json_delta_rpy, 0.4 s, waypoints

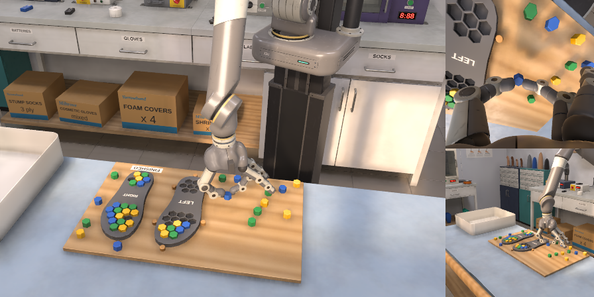R 553 60 64, -6 5 -100, -72 69 8, 12, tips 0 -21 158, 30 118 162, 0 15 160, -30 116 164. Base. Camera 1385 535 862, -71 -42 -56, -52 86 1

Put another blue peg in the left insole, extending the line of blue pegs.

{"arm": {"position": {"x": 76.6, "y": -28.4, "z": -0.1}, "rotation": {"roll": -0.8, "pitch": -1.0, "yaw": -13.1}, "grip": 0.00, "thumb": {"thumb_x": 0.0, "thumb_y": 2.0, "thumb_z": -0.9}, "index": {"index_x": 0.0, "index_y": -3.0, "index_z": 2.1}, "middle": {"middle_x": 0.0, "middle_y": -2.8, "middle_z": -1.2}, "ring": {"ring_x": 0.0, "ring_y": 0.2, "ring_z": -0.2}}, "base": {"forward": 0.1, "left": 0.0, "turn_left": 0.0}}
